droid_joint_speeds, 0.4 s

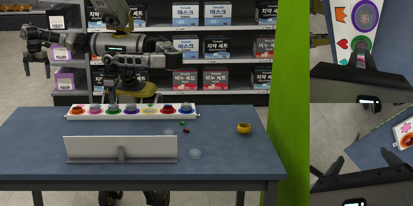R joints 143 77 -124 122 -72 99 -135, 331 -329 173, 0 0 -100, 4 100 0, 110. L joints 95 32 -91 120 94 -89 8, 341 73 80, 0 0 -100, 99 17 0, 22. Torso joints 367. Base. Camera 1926 822 779, -88 -30 -38, -31 95 -2

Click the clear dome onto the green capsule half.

[-0.01, -0.01, 0.00, -0.02, 0.00, -0.01, -0.01, 0.00, -0.08, -0.01, -0.06, -0.01, -0.11, 0.06, -0.01, 0.80, -0.001, 0.000, 0.000, 0.000]
